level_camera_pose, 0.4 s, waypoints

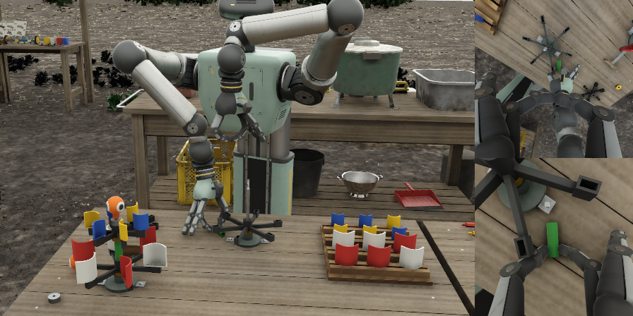R -64 691 1436, 18 94 -28, -83 0 -55, 12, tips 0 -17 145, 23 91 138, 0 13 146, -23 91 138. L -15 417 1407, 0 100 0, -89 0 -45, 0, tips 0 10 128, 23 -91 138, 0 -4 130, -23 -94 136. Base. Camera 1550, 0 31 95, 100 -1 0
R484673609518594472417500445012t500500500i500500500m500500500r500500500 L496604602500600500411500455000t500500500i500500500m500500500r500500500 B500500500

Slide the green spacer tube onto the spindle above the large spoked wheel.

R483672609518594472417500445000t500504498i500499501m500491497r500499501 Lt500498499m500502499r500498498
